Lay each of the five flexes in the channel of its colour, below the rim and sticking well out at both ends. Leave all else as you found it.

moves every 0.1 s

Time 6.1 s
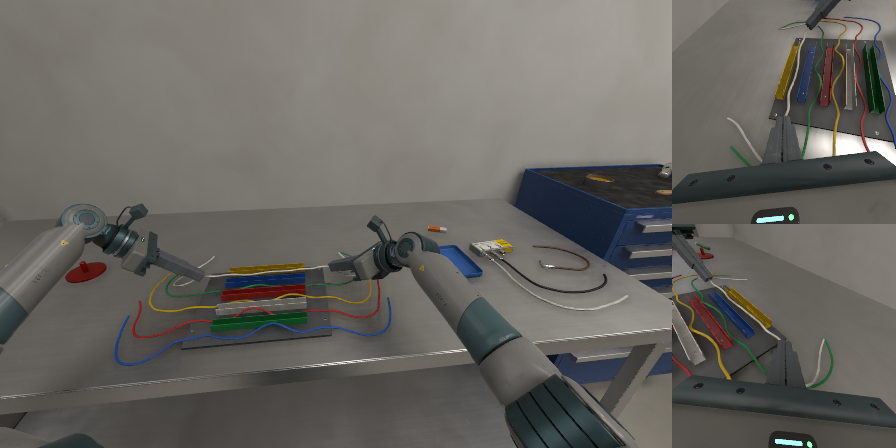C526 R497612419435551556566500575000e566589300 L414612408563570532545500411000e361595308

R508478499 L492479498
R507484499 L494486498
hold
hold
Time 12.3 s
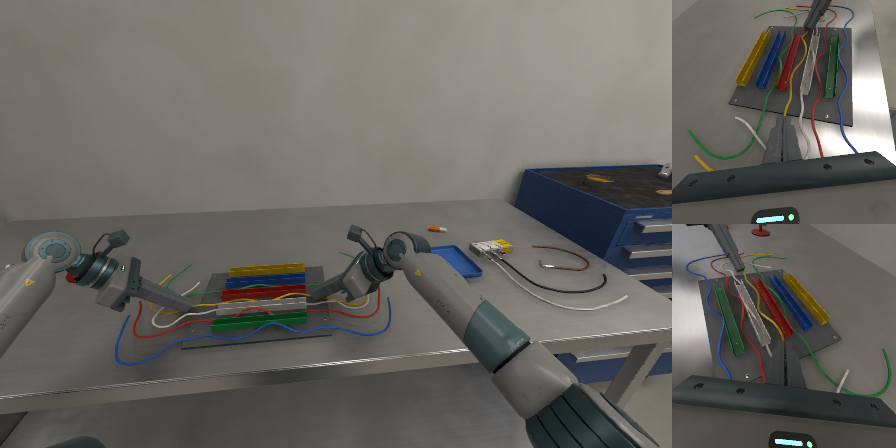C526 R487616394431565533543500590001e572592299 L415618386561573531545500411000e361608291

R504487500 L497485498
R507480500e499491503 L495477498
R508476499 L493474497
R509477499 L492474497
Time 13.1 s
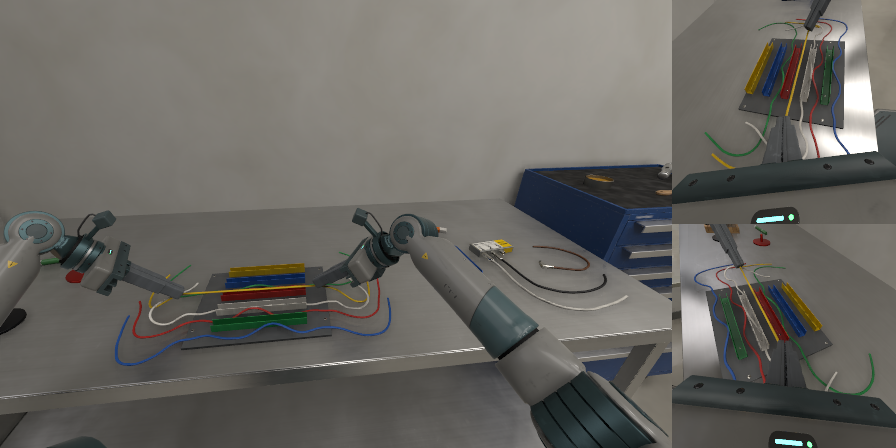C526 R488607394430564532542501591001e573587300 L413608385562572531545500411000e360604293

R507498500
L495498499500500501500
hold
hold
hold
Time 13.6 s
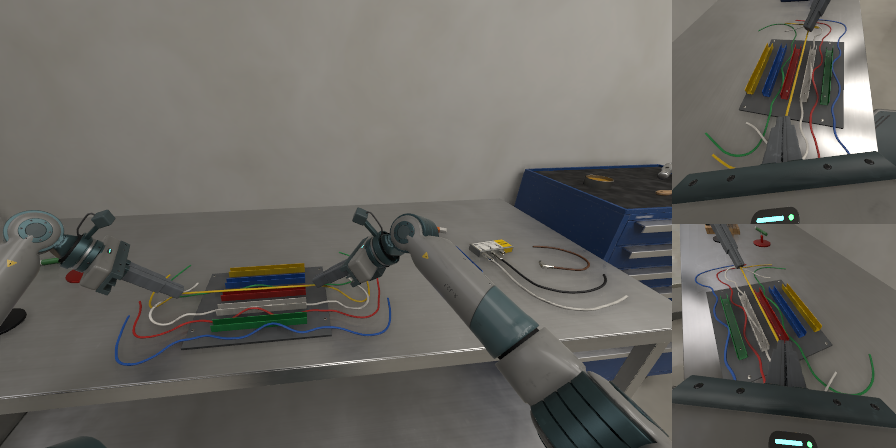C526 R488607394430564532542501591001e573587300 L413607385562572531544500410000e360604293

R507499510501506500500 L495499508500500501500
R507499520502510502500 L494499518
R506500533504516505500 L494499531500501500500
R506500542505521506500 L493499540500502500500
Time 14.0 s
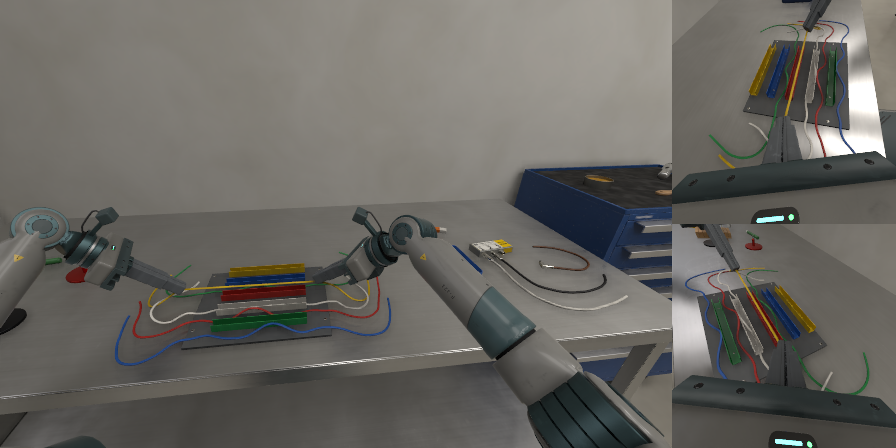C526 R488607399431561538548501588001e572588300 L412607390563571530543500410000e360602297

R506500547506524507500 L492499546501503500500
R505499549507525507500 L492499548501503500500
R505499549508525507500 L492499547501502500500e503467535
R505499546508524506500e483498503 L492500545501502500500e504466533
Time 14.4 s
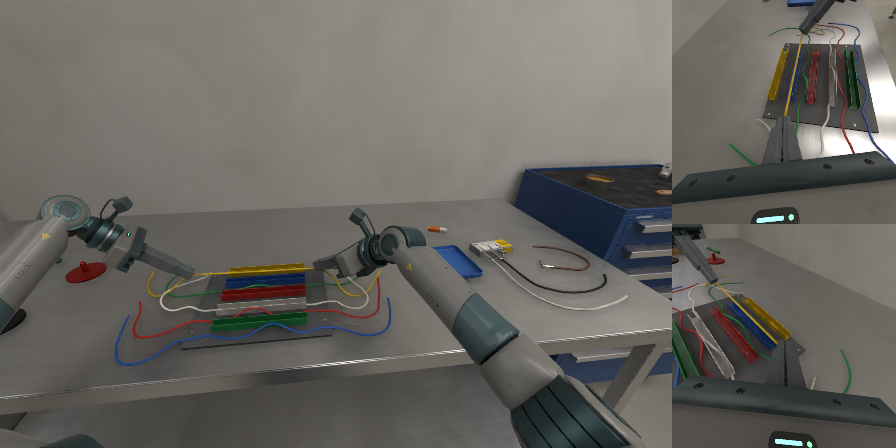C526 R488607413437553557567501574001e567590300 L412607404566570527539499408000e361594308

R505505537507520505500e485498503 L494506536
R504511526506515503500e490497502 L496512526
R504516515e493500501 L498517514
R503517507e495501500 L499519506501499501500
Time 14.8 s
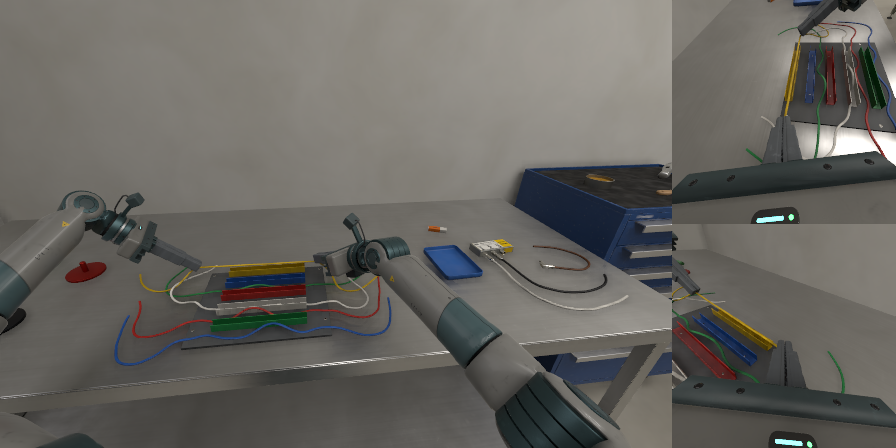C526 R487610423445546570579501562001e563589300 L411610414567570526538499407000e362587314

R502517502e497500500 L500520502
R501516500501502499513e497500500 L501519500501500501514
R502511499 L501513499
R501506498
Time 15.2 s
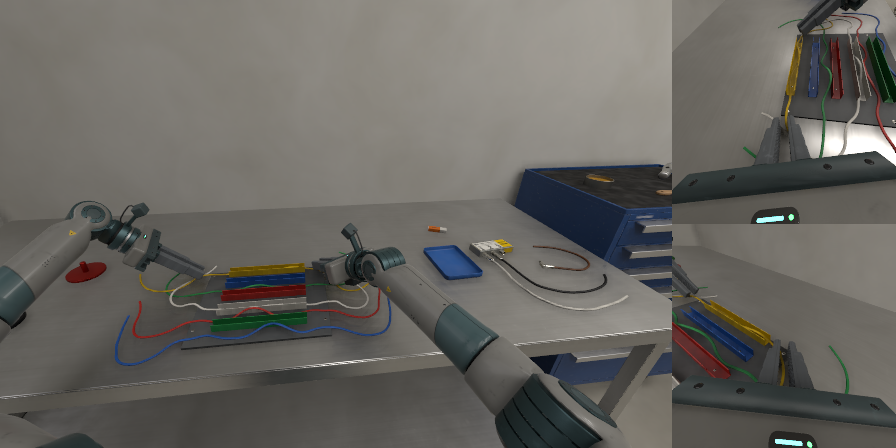C526 R487615424447545571580500560014e563590300 L411616415566570527538500408014e362589314

hold
L500500498
hold
hold
hold
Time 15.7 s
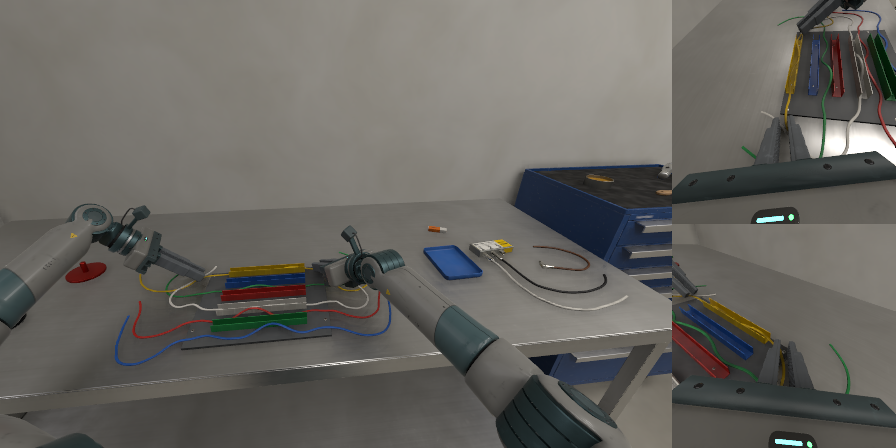C526 R487616424447545572580500559014e563590300 L411617415566570527538500408014e362589313

R500491498 L500490499
R500483497500499500504 L501481498500499500504
R502475492499497499500 L502472493
R504473485498494499500 L503470486
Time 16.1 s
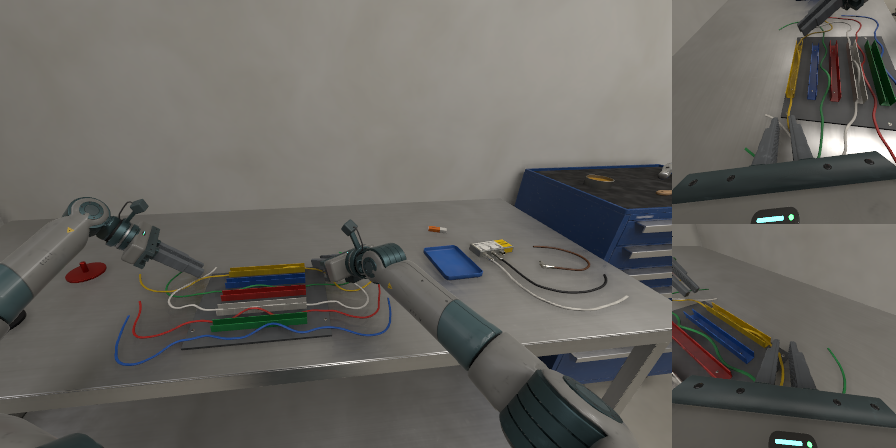C526 R488611423446546571580500561018e564588300 L412612414566570528539500408018e362588314

R506478474497488498500 L505476474500499501500
R508487464496483496500 L507486464499499501500
R511494456495480495500 L509494457499498502500
R511498451494478494500 L510499453499498502500
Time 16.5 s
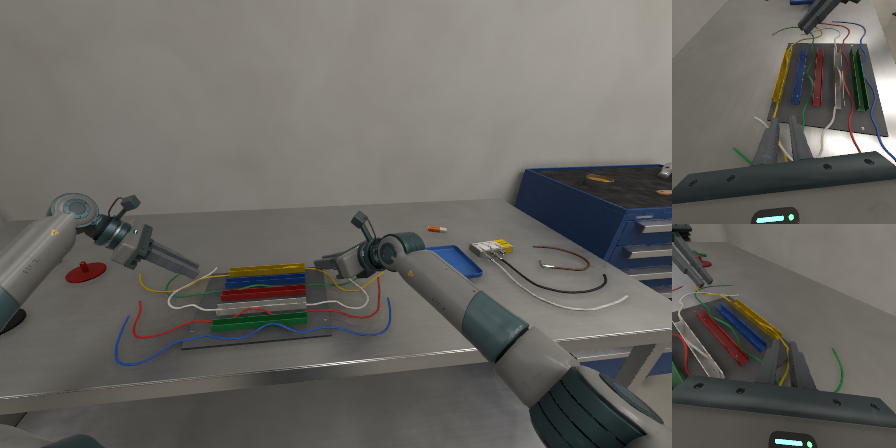C526 R490607413438551559569499573018e572586300 L413608404564571529540500409018e361593308

R512500449494477494500 L510500452499498502500
R512501449495476494500 L510501451499498501500
R512501449495475493500 L510501451499498501500
R512501449496475493500 L510501451499498501500
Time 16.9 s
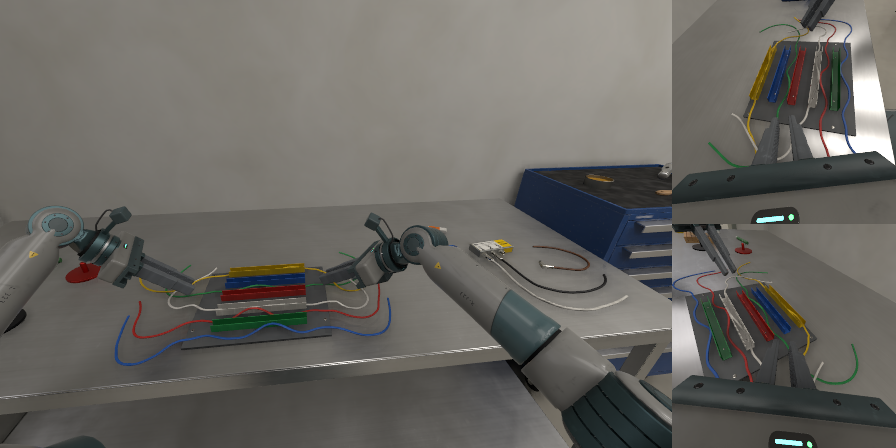C526 R494608398429559540549500587018e581586298 L416608389562572530543501410018e359601298

R511500451496477493500 L510501453499499502500
R510500454497479494500 L509500457499499501500
R509500462497482495500 L508500464499499501500
R507501470498486496500 L506500473
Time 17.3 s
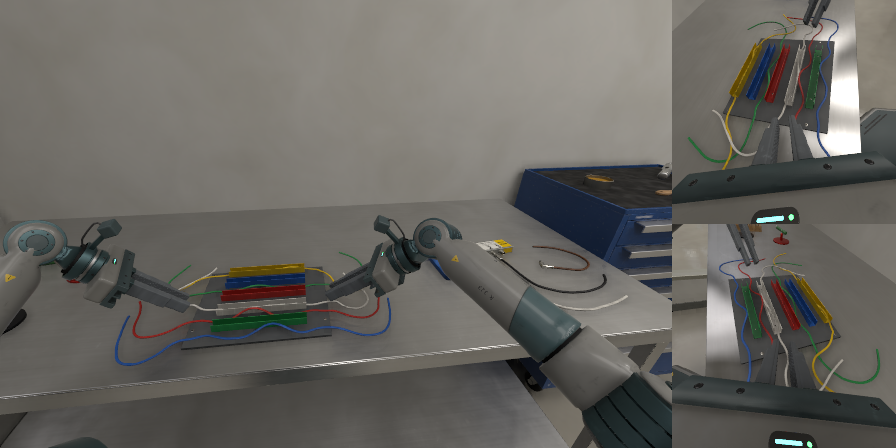C526 R497608385427564522529500596018e586584297 L419609377560574531545501411018e359607289

R504500481499491497500 L504500483
hold
L501499495
R501499498
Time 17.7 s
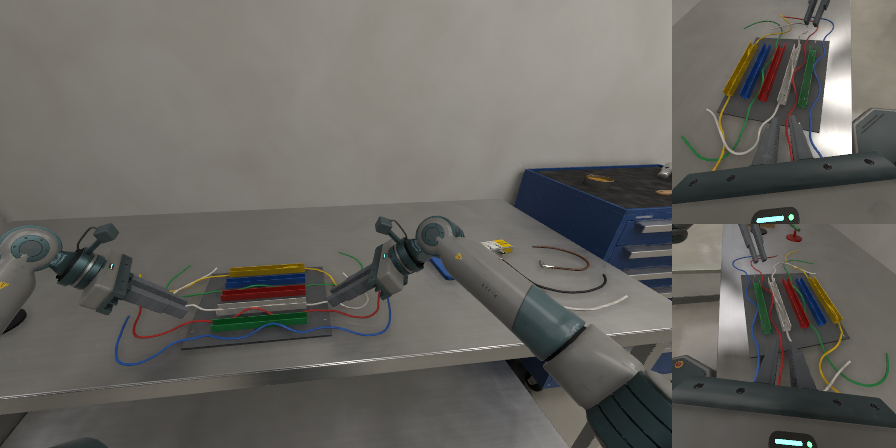C526 R498609382427566518523500597018e587584297 L420609374560574530545500411018e360608287

hold
hold
R500506500 L500505499
R500513501 L500512499
R500519501 L500517499
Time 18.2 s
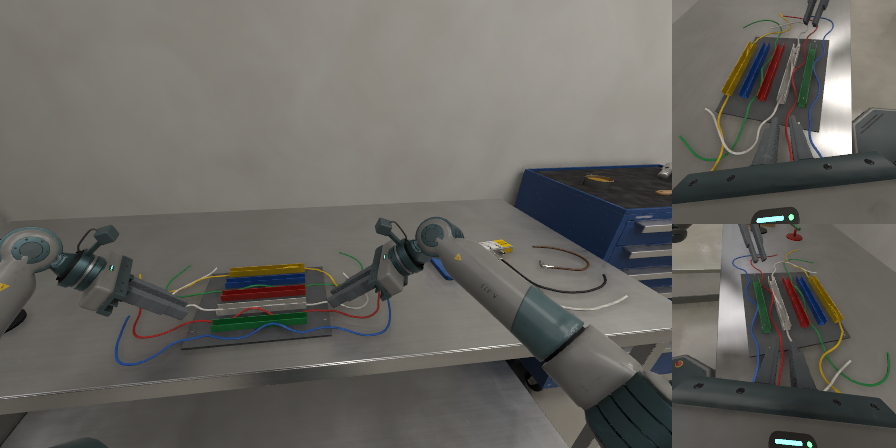C526 R498610382427566517523500597018e586584297 L420611374560574530545500411018e360609286

R500519501 L500519498e501505492
R500517500 L500517498
R500514499500500500500 L500515498
R500510498
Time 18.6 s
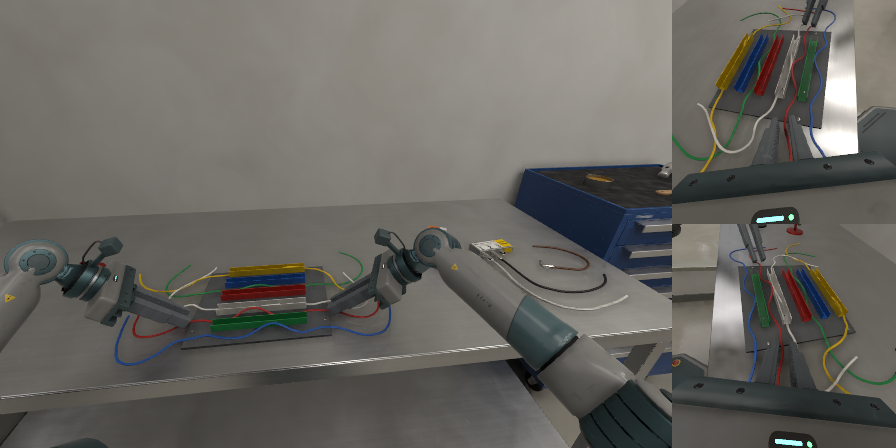C526 R498616383427566517523500597018e585587296 L420616374560574530545500411018e360611283

L500505499
hold
R501500499500500500482 L501500499500500500482
hold
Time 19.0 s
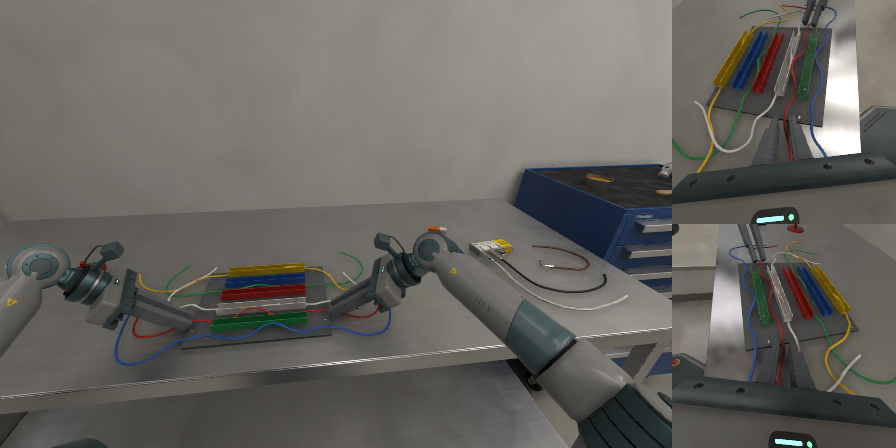C526 R498618383427566517523500597004e585588296 L420618374560574530545500411018e360611282

hold
hold
R500497499 L500497499
R502491499 L498491498
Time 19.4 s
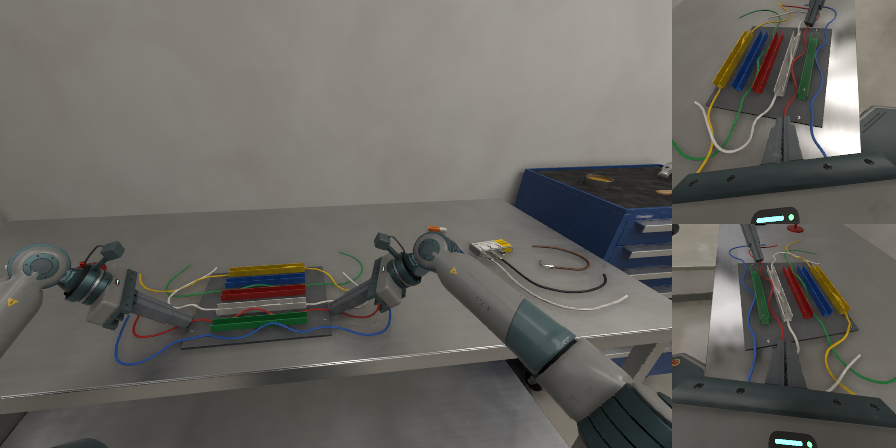C526 R498617383427566517523500597001e585588296 L420618374560574530545500411001e360611283

R504484499 L496484498
R506478499 L494478498
R508475499 L493475498
R509475500 L492476498
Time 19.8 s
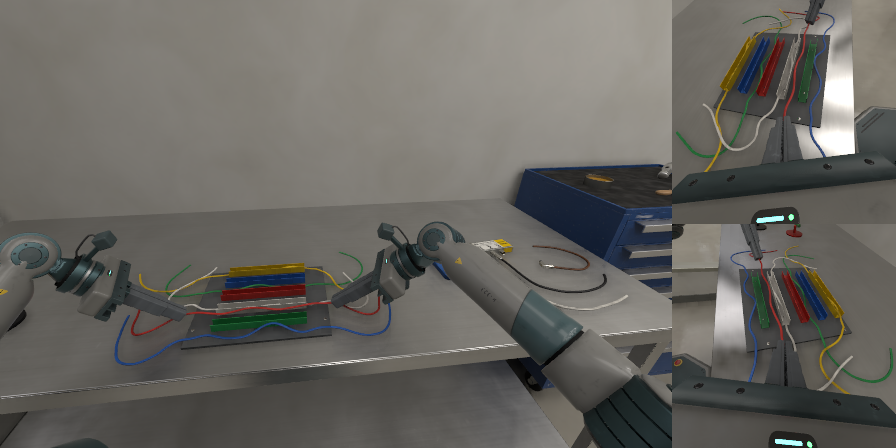C526 R499611383427566517523500597001e586585297 L418612374561574530545500411001e360609284

R509478500 L492479498
L494485498
R507492500
L496496498
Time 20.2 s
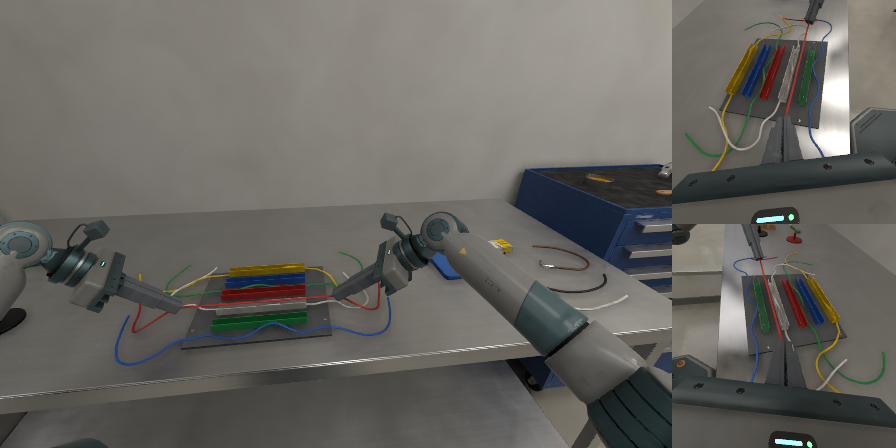C526 R500607383426565517522501597002e587582297 L417607373561573530544500410001e359607286

hold
hold
hold
R506500508500504499500 L495499507500500501500
R505500517500507499500 L494499516500501501500
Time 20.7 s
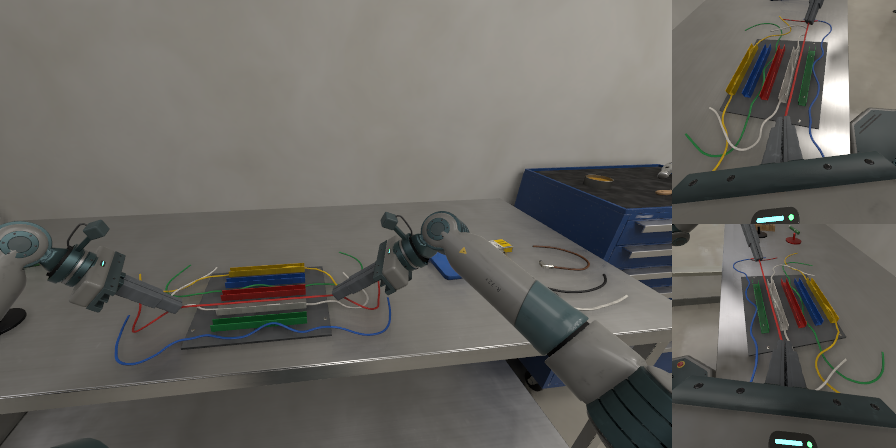C526 R499607384426565517523501597002e586582297 L417607374562573530544500410001e359607286

R504500530501511499500 L492499529500502501500
R503500540501514500500 L491499537500504500500
R503501543501515500500 L491501540500504500500
R503504539501514500500 L491503537501503500500
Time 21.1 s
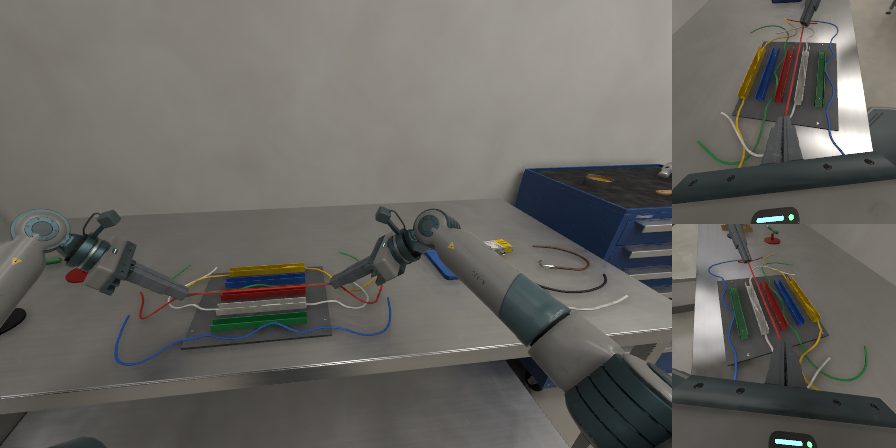C526 R498607395428564526535501594002e581580299 L416607385564572527540499408001e359603294

R503509529501511499500 L493508527501502501500
R503514518 L496514516
R503518508 L498517507
R503519503 L499519502
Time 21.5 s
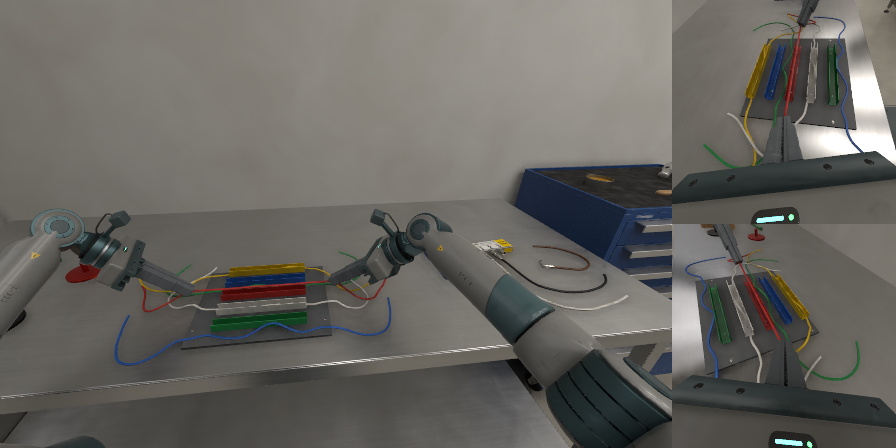C526 R498611401430564531541501591002e576580301 L415612391564572526538499407001e360601298

R502519500 L500518500
R501517500500501499513 L501516500500499501513
L500512499
R501506499 L500506499
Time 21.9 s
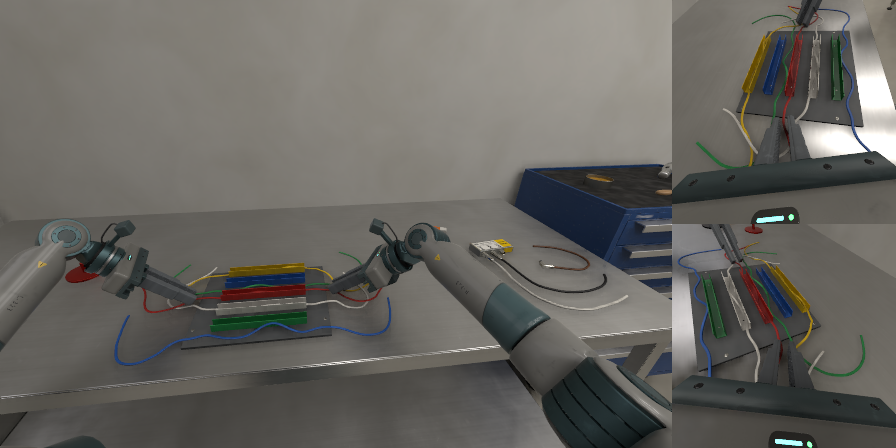C526 R498616401430564532542501591015e575582300 L415617391564572526539500408014e360603297

hold
R500500498
hold
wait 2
R500491498 L500492499
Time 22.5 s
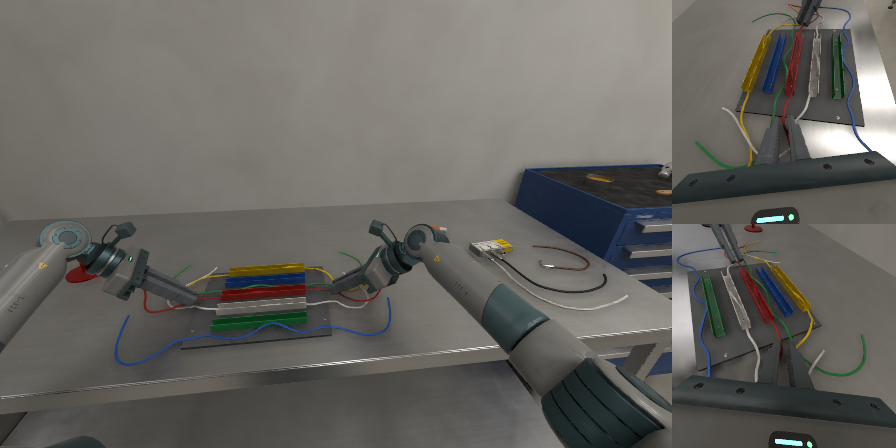C526 R498617401431565532542501591015e575583300 L415617391564573526539500408014e360603297

R500484499501501500504 L500484499500500500504
R497475501501502501500 L499475501
R494471504501504502500 L498471504501499500500
R488477509502507504500 L495477509501497500500
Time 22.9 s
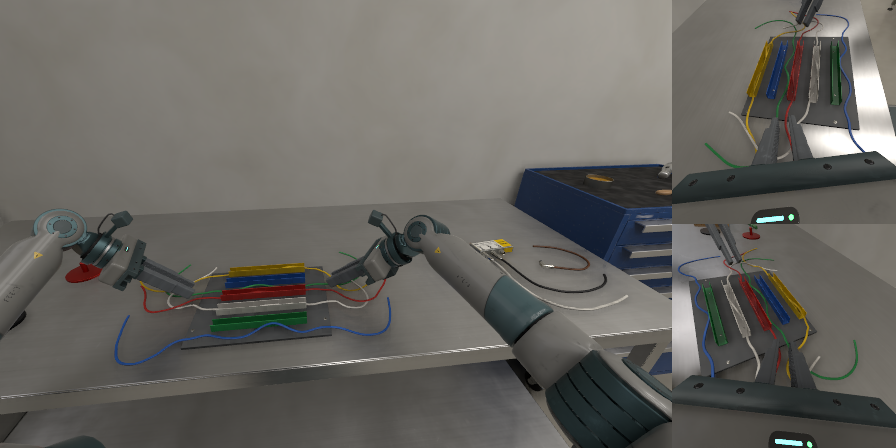C526 R497610402431564534545500589019e576580301 L415610392563572527539500408018e360600299

R482486514503510505500 L493487513501495499500
R482495515503510505500 L492495514500495499500
R484499513503509504500 L493499512500495499500
R491499508502506503500
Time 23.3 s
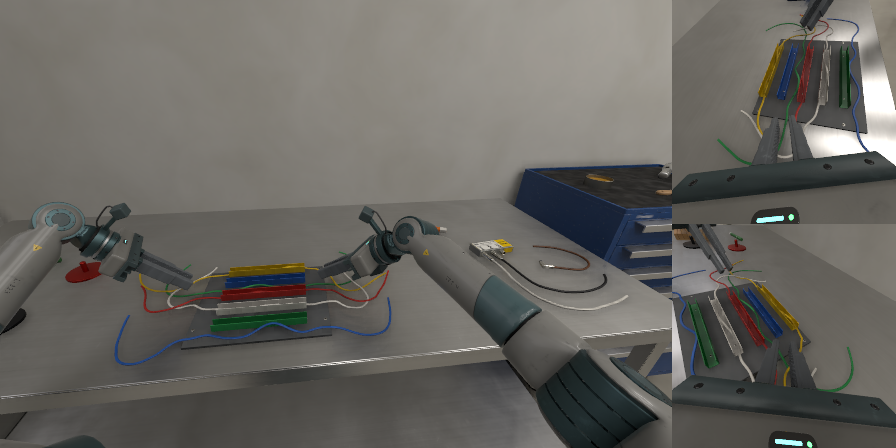C526 R492609407432559543553500585019e574580301 L413609397563572530544499410018e360599301

R495499503 L498499503
hold
hold
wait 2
R499506498e494507499 L501506499
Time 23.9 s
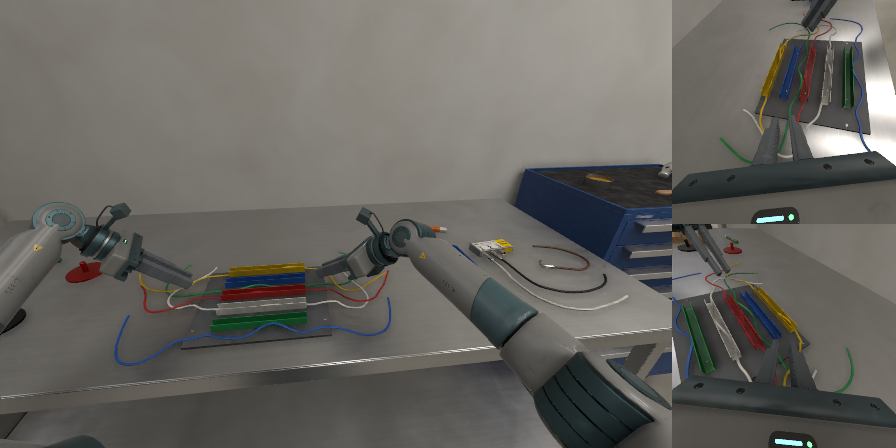C526 R491609408432558545555500584019e573581301 L412609397562572531545500411018e360599301

R497512497e492511499 L501513499
R497517497 L500518500
R497517497 L500519500
R499515498 L500517499
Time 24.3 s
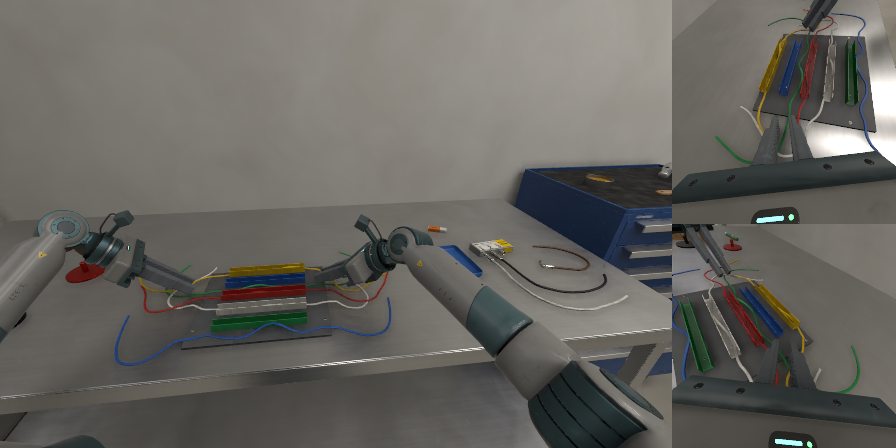C526 R490613407432558544555500584019e572585300 L412614398562572531545500411018e360600300

R500512498 L500515498e500504495
L500510498
R500504498 L500505499
hold
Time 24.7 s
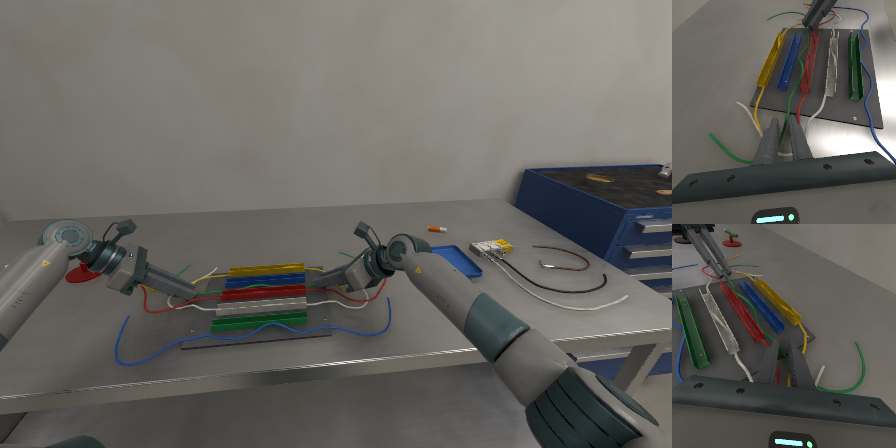C526 R490616407432558545555500584019e571587300 L412618398562572531545500411018e360602298

R500501498500500500481 L500500499500500501482
hold
hold
hold
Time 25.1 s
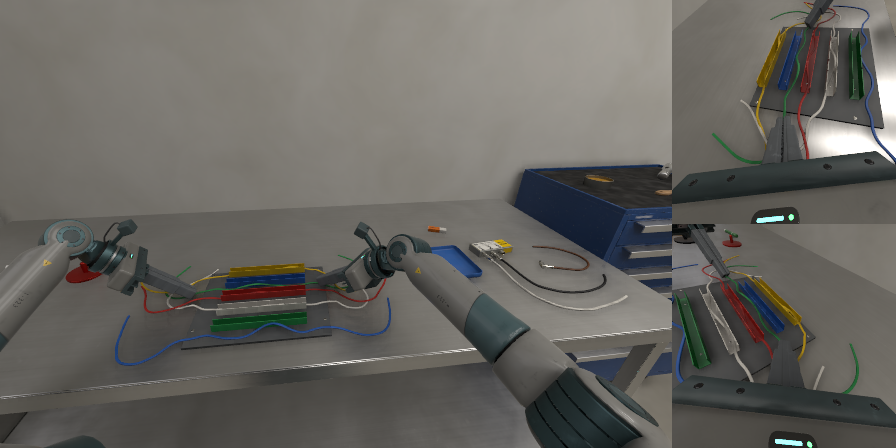C526 R490616407432558545555500584000e571587300 L412618398562572531545500411001e360601299

R500500499 L500498499
R502494499 L499492499
R504488499 L497485498
R506480500 L494477498
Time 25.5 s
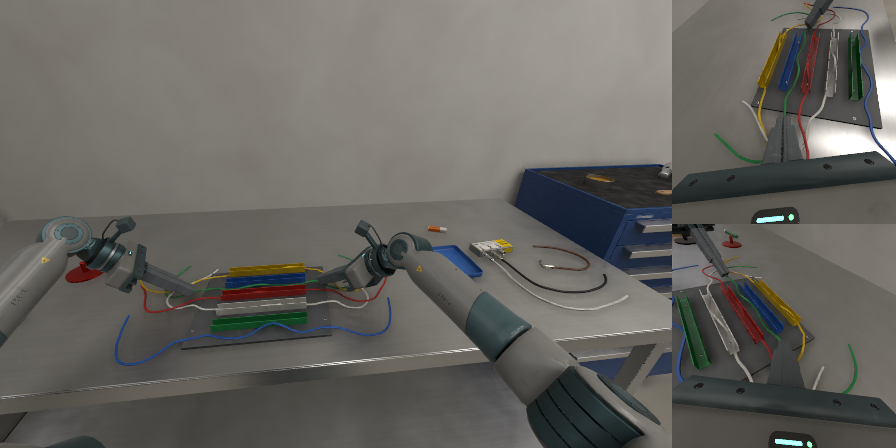C526 R490615407432558545555500584000e572586300 L412616397562572531545500411001e360601299

R508476499 L493473497
R509476499 L492474497
R509480499 L493478498
R508487500 L494485498
